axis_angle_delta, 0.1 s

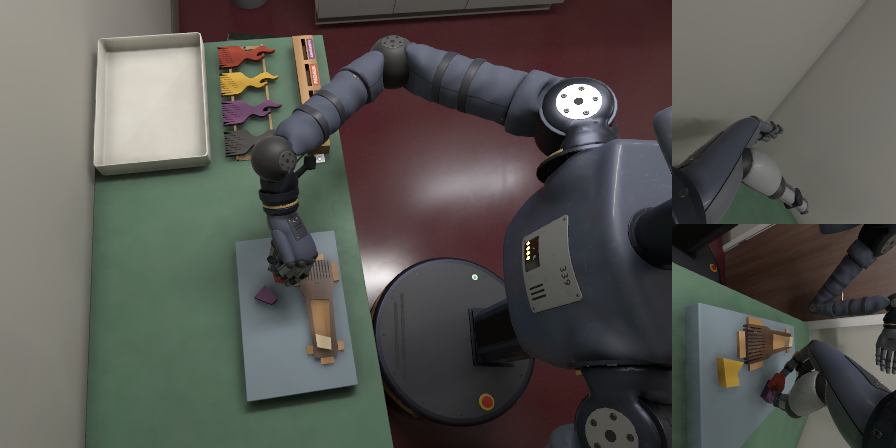R 526 -23 85, 38 44 -81, -76 65 -1, 12, tips 15 28 124, 15 66 125, 7 44 63, -10 42 56, -22 42 51. L 510 341 348, 93 -30 -19, -32 -94 -8, 96, tips 15 12 123, 21 -106 124, 4 -106 125, -13 -107 122, -28 -104 102. Base. Camera 477 187 906, -6 -35 -93, -100 -1 7

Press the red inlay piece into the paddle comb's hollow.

right position: -1.0 0.9 0.0; rotation: 0.01 -0.03 -1.00 16.5; gripper: 0.0; thumb: 0.1 1.6 -0.4; index: 0.2 -1.6 -0.5; middle: 0.0 0.0 0.0; ring: 0.0 -0.1 0.0; little: 0.1 -0.1 0.1
left position: 0.0 0.0 0.0; rotation: 0.41 0.03 0.91 0.1
base: 0.0 0.0 0.0
